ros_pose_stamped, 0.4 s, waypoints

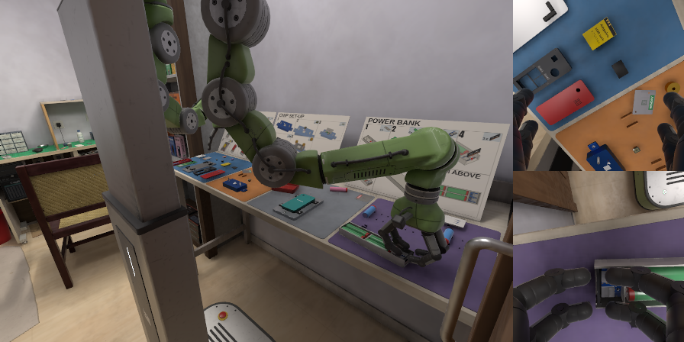R 271 -518 20, 0 1 -100, 16 99 1, 12, tips 18 -14 131, 18 14 130, -18 14 130, -18 -14 131. L 411 344 138, 0 0 -100, 81 -59 0, 126, tips 18 74 147, 18 -74 147, -18 -74 147, -18 74 147. Base. Camera -280 -604 409, 65 68 -34, 71 -70 -6
right_pose: {position: {x: 0.2709, y: -0.5180, z: 0.0196}, orientation: {x: -0.082, y: -0.997, z: -0.005, w: 0.001}}
right_gripper: {position: 0.0120}
right_thumb: {thumb_x: 0.0185, thumb_y: -0.0141, thumb_z: 0.1305}
right_index: {index_x: 0.0184, index_y: 0.0139, index_z: 0.1301}
right_middle: {middle_x: -0.0184, middle_y: 0.0139, middle_z: 0.1303}
right_ring: {ring_x: -0.0184, ring_y: -0.0139, ring_z: 0.1306}
left_pose: {position: {x: 0.4112, y: 0.3436, z: 0.1377}, orientation: {x: -0.891, y: -0.454, z: 0.000, w: 0.000}}
left_gripper: {position: 0.1261}
left_thumb: {thumb_x: 0.0184, thumb_y: 0.0740, thumb_z: 0.1466}
left_index: {index_x: 0.0184, index_y: -0.0741, index_z: 0.1465}
left_middle: {middle_x: -0.0184, middle_y: -0.0741, middle_z: 0.1465}
left_ring: {ring_x: -0.0184, ring_y: 0.0741, ring_z: 0.1465}
base: {forward: 0.0000, left: 0.0000, turn_left: 0.000}

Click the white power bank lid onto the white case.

right_pose: {position: {x: 0.2709, y: -0.5180, z: 0.0416}, orientation: {x: -0.082, y: -0.997, z: -0.005, w: 0.001}}
right_gripper: {position: 0.0299}
right_thumb: {thumb_x: 0.0185, thumb_y: -0.0231, thumb_z: 0.1305}
right_index: {index_x: 0.0184, index_y: 0.0229, index_z: 0.1301}
right_middle: {middle_x: -0.0184, middle_y: 0.0229, middle_z: 0.1303}
right_ring: {ring_x: -0.0184, ring_y: -0.0229, ring_z: 0.1306}
left_pose: {position: {x: 0.4112, y: 0.3446, z: 0.1374}, orientation: {x: -0.891, y: -0.454, z: 0.000, w: 0.000}}
base: {forward: 0.0000, left: -0.0002, turn_left: 0.000}
